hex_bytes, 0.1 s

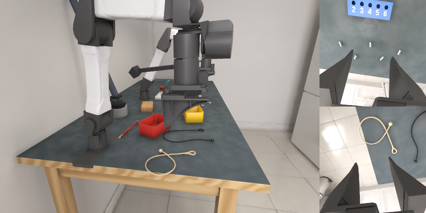R 19 168 409, 2 100 0, 20 -1 98, 62. L 222 203 1044, -4 100 -1, 20 2 98, 75. Camera 1171, -1 32 95, 100 2 0

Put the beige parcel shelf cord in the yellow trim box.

8657D88617F882A88B4B0800800800800800800000
